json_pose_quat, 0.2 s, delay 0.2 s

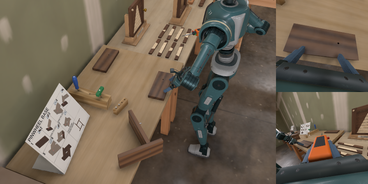R 212 -235 976, 72 69 -1, 69 -72 0, 42. L 286 265 838, 64 1 -77, 1 -100 0, 110. Base. Camera -122 1676 2240, 29 -64 -71, -92 -39 -2
{"right": {"position": [0.212, -0.235, 0.976], "rotation": [0.262, -0.659, -0.264, -0.654], "gripper": 0.042}, "left": {"position": [0.286, 0.265, 0.838], "rotation": [0.002, -0.940, -0.003, -0.341], "gripper": 0.110}, "base": [0.000, 0.000, 0.000]}

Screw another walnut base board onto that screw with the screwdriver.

{"right": {"position": [0.212, -0.235, 0.977], "rotation": [0.261, -0.658, -0.264, -0.655], "gripper": 0.032}, "left": {"position": [0.349, 0.262, 0.849], "rotation": [0.005, -0.942, -0.028, -0.333]}}
